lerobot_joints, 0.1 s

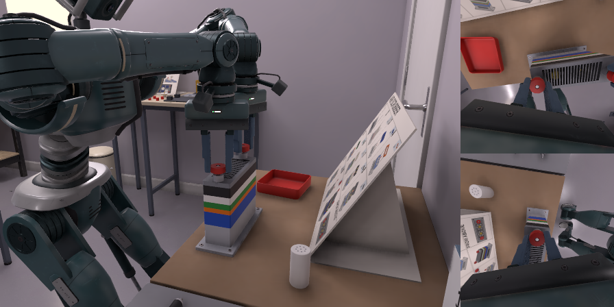R joints 109 51 -100 112 -77 90 138, 415 -208 172, -1 0 -100, -98 -20 1, 28. L joints 115 0 -108 80 -62 78 43, 437 -65 171, 0 0 -100, -50 -86 0, 28. Torso joints 354. Base. Camera 573 -823 393, -20 93 -30, 98 21 -1
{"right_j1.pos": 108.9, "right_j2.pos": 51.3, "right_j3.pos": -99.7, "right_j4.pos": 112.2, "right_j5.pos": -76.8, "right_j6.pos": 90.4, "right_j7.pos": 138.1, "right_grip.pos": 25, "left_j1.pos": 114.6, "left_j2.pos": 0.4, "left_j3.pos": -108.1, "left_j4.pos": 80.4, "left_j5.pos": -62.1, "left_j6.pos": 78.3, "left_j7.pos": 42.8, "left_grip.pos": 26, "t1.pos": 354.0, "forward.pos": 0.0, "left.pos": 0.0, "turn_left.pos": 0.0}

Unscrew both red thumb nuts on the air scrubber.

{"right_j1.pos": 108.2, "right_j2.pos": 51.6, "right_j3.pos": -98.8, "right_j4.pos": 112.3, "right_j5.pos": -77.4, "right_j6.pos": 90.5, "right_j7.pos": 111.3, "right_grip.pos": 17, "left_j1.pos": 117.7, "left_j2.pos": -0.8, "left_j3.pos": -111.9, "left_j4.pos": 80.3, "left_j5.pos": -57.6, "left_j6.pos": 75.5, "left_j7.pos": 67.8, "left_grip.pos": 18, "t1.pos": 353.8, "forward.pos": -0.1, "left.pos": -0.2, "turn_left.pos": 0.0}
